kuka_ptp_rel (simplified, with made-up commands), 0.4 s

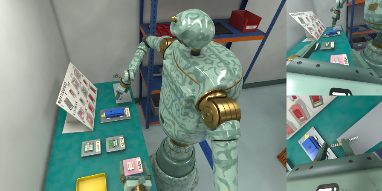R joints 14 76 -52 126 43 -72 -66, 342 -378 886, 41 -14 -90, -48 -87 -8, 46. L joints 9 49 -31 92 -69 79 -148, 345 178 944, -1 -99 -16, -93 7 -36, 110. Torso joints 415. Base. Camera 411 575 1748, -19 -71 -67, -97 25 2

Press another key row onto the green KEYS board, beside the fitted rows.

R: PTP_REL {A1 6.08, A2 -14.96, A3 -2.30, A4 1.31, A5 2.54, A6 -14.93, A7 -2.96}
R: GRIP(35.1)
